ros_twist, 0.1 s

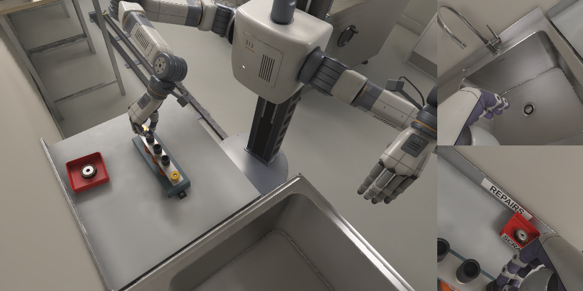R 552 -90 968, 0 0 -100, 98 -22 0, 0, tips 15 42 124, 24 51 125, 6 50 125, -10 40 65, -22 40 59. L 323 480 1110, 0 0 -100, -100 0 0, 96, tips 15 12 123, 21 -106 124, 4 -106 125, -13 -107 122, -28 -104 102. Base. Camera 833 411 1673, -46 -36 -81, -67 74 5

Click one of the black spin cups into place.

right_twist: {linear: {x: 0.006, y: 0.004, z: -0.062}, angular: {x: 0.00, y: 0.00, z: 0.00}}
right_gripper: {position: 0.000}
right_thumb: {thumb_x: -0.011, thumb_y: -0.026, thumb_z: 0.016}
right_index: {index_x: 0.004, index_y: 0.021, index_z: 0.012}
right_middle: {middle_x: 0.005, middle_y: 0.015, middle_z: 0.005}
right_ring: {ring_x: 0.000, ring_y: 0.000, ring_z: 0.000}
right_little: {little_x: 0.000, little_y: 0.000, little_z: 0.000}
left_twist: {linear: {x: 0.000, y: 0.000, z: 0.000}, angular: {x: 0.00, y: 0.00, z: 0.00}}
left_gripper: {position: 0.096}
left_thumb: {thumb_x: 0.000, thumb_y: 0.000, thumb_z: 0.000}
left_index: {index_x: 0.000, index_y: 0.000, index_z: 0.000}
left_middle: {middle_x: 0.000, middle_y: 0.000, middle_z: 0.000}
left_ring: {ring_x: 0.000, ring_y: 0.000, ring_z: 0.000}
left_little: {little_x: 0.000, little_y: 0.000, little_z: 0.000}
cmd_vel: {linear: {x: 0.000, y: 0.000}, angular: {z: 0.00}}
